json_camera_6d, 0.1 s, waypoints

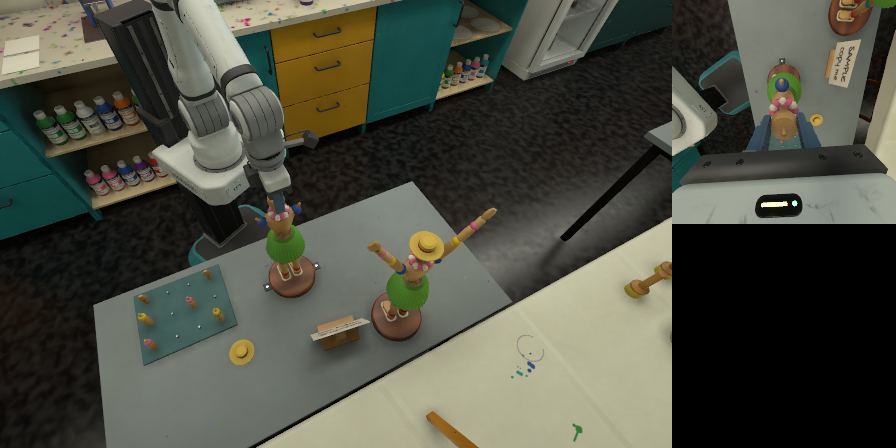R -129 -50 732, -1 57 82, 45 74 -51, 35. Base. Camera 1662, 1 -57 -82
{"arm": {"position": [-0.129, -0.050, 0.732], "rotation": [0.894, -0.364, 0.262, 0.449, 0.736, -0.507], "gripper": 0.035}, "base": [0.000, 0.000, 0.000]}

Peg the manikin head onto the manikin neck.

{"arm": {"position": [-0.129, -0.050, 0.733], "rotation": [0.893, -0.364, 0.264, 0.450, 0.736, -0.506], "gripper": 0.059}, "base": [-0.001, 0.000, 0.000]}
